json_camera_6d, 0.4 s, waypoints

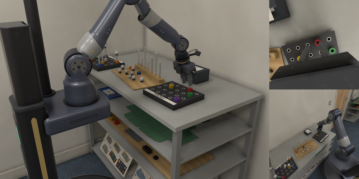R 272 -37 1303, 27 81 52, 56 30 -77, 35. Base. Camera 556, -2 -92 -39
{"arm": {"position": [0.272, -0.037, 1.303], "rotation": [0.781, -0.498, 0.377, 0.565, 0.304, -0.767], "gripper": 0.035}, "base": [0.000, 0.000, 0.000]}

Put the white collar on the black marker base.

{"arm": {"position": [0.148, -0.089, 1.393], "rotation": [0.571, -0.488, 0.660, 0.806, 0.179, -0.564], "gripper": 0.035}, "base": [0.000, 0.000, -0.001]}
